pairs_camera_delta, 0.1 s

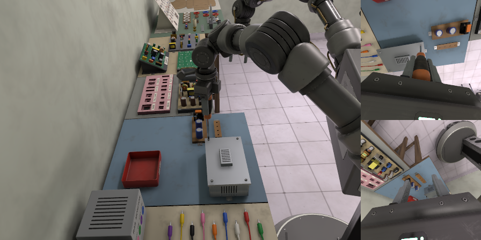R 256 -269 1207, -4 94 33, 92 16 -36, 55. L 96 -40 955, 9 79 61, 41 -59 70, 29. Camera 782, -10 -79 -61

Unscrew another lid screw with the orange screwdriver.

R: position x=+0 y=+0 z=+0 | L: position x=+0 y=+3 z=+3 rotation rx=+0.9 ry=+8.1 rz=+6.2 grip=-29
